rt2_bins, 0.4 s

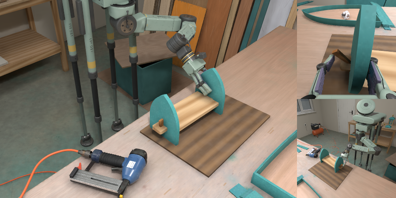R 754 96 103, 80 15 -58, 18 -98 0, 67. Base. Camera 1493 -825 884, -64 49 -59, 62 79 0

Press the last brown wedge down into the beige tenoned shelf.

0 127 125 129 128 128 125 137 128 128 128
